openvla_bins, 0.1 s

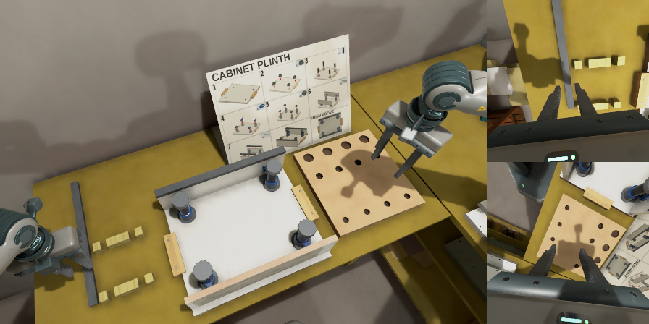R 366 3 750, 1 54 84, -63 -65 43, 60. L -409 261 734, 1 54 84, 91 -36 22, 36. Base. Camera 817, -1 -54 -84

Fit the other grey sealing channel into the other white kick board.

128 128 128 128 128 128 119 124 121 134 128 128 128 72 128 128 128
